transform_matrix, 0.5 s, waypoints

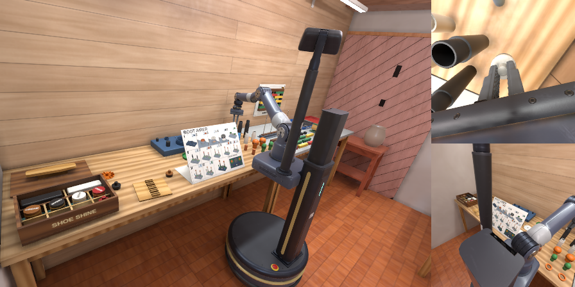R 659 -158 127, -12 12 -99, 72 69 0, 15. Base. Camera -592 1180 688, 68 -62 -39, -63 -77 12
matrix: -0.681 0.723 -0.116 0.659 0.714 0.690 0.119 -0.158 0.166 -0.002 -0.986 0.127; gripper: 0.015
base: 0.000 0.000 0.000

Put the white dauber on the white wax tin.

matrix: -0.687 0.717 -0.120 0.631 0.707 0.697 0.119 -0.082 0.168 -0.003 -0.986 0.197; gripper: 0.009
